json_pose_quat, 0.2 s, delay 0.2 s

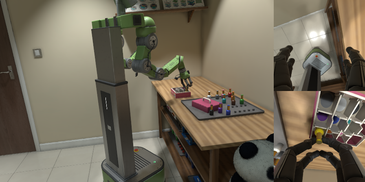R 539 -175 86, 31 -11 -94, 31 95 -1, 9, tips 18 -13 146, 18 12 146, -18 6 143, -18 -6 144. L 474 342 147, 0 0 -100, 62 -79 0, 126, tips 18 74 147, 18 -74 147, -18 -74 147, -18 74 147. Base. Camera -867 -1296 581, 58 77 -27, 78 -62 -8
{"right": {"position": [0.539, -0.175, 0.086], "rotation": [0.164, 0.152, 0.974, -0.032], "gripper": 0.009, "thumb": [0.018, -0.013, 0.146], "index": [0.018, 0.012, 0.146], "middle": [-0.018, 0.006, 0.143], "ring": [-0.018, -0.006, 0.144]}, "left": {"position": [0.474, 0.342, 0.147], "rotation": [0.000, 0.945, 0.328, 0.000], "gripper": 0.126, "thumb": [0.018, 0.074, 0.147], "index": [0.018, -0.074, 0.147], "middle": [-0.018, -0.074, 0.147], "ring": [-0.018, 0.074, 0.147]}, "base": [0.000, 0.000, 0.000]}

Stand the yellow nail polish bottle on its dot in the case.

{"right": {"position": [0.539, -0.175, 0.082], "rotation": [0.166, 0.153, 0.974, -0.032], "gripper": 0.000, "thumb": [0.018, -0.004, 0.142], "index": [0.018, 0.000, 0.141], "middle": [-0.018, 0.000, 0.140], "ring": [-0.018, 0.000, 0.141]}, "left": {"position": [0.473, 0.342, 0.147], "rotation": [0.000, 0.945, 0.328, 0.001]}}
